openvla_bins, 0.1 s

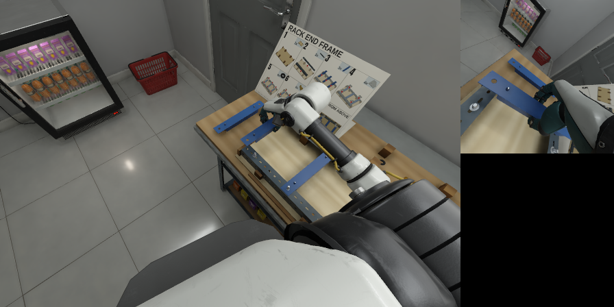R 145 -103 760, 3 51 86, -62 -67 42, 30, tips 15 24 124, 24 69 125, 6 69 125, -10 42 57, -22 41 52. Base. Head -26 57. Camera 709, 0 -54 -84

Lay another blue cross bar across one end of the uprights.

134 135 125 128 128 128 40 128 128 128 128 128 128 128 128 128 128 128 128 128 128 128 128 128 128 128 128
